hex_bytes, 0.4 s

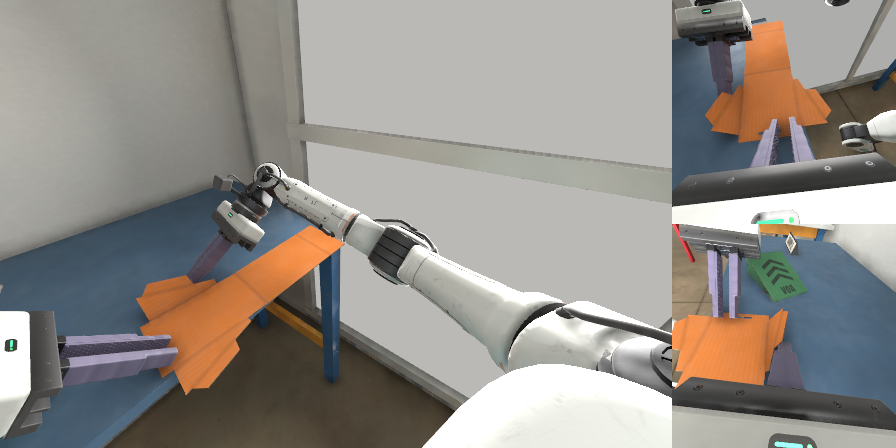R -290 349 356, -60 62 -51, -65 0 76, 0. L -261 350 212, 48 69 53, 74 1 -68, 20. Base. Camera 1187, 0 52 85, 100 0 0

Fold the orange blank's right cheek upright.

81C7D17DE7A979684EFFF800800800800800800D81800800800
